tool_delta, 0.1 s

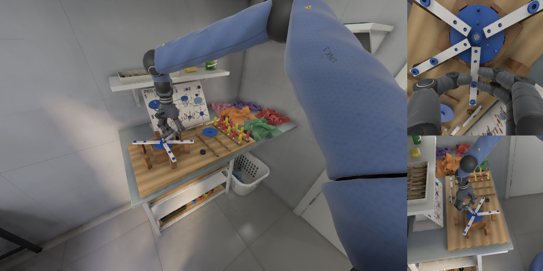R -167 417 604, 3 100 -2, -88 3 48, 9, tips 0 -18 159, 15 14 160, -15 14 160. Base. Head -10 35. Camera 515, 0 58 82, 100 0 0

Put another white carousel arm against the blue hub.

R500500500500500500504t500497500i500503500m500503500 B500500500 E501500
